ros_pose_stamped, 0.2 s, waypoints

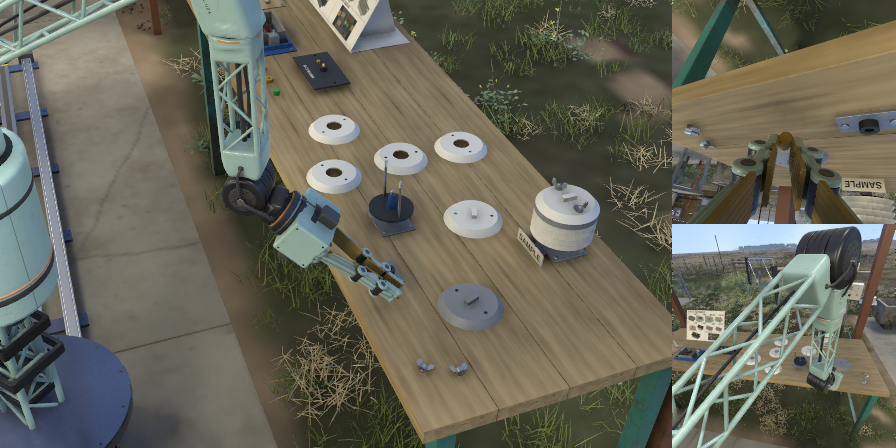R 300 -841 54, 27 -75 -60, 94 35 -1, 14. Base. Camera -789 -1374 1201, 66 40 -63, 52 -85 1
pose: {position: {x: 0.2999, y: -0.8406, z: 0.0540}, orientation: {x: 0.508, y: 0.736, z: -0.260, w: 0.364}}
gripper: {position: 0.0144}
base: {forward: 0.0000, left: 0.0000, turn_left: 0.000}

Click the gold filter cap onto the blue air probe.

pose: {position: {x: 0.2997, y: -0.8402, z: 0.0958}, orientation: {x: 0.508, y: 0.771, z: -0.230, w: 0.309}}
gripper: {position: 0.0000}
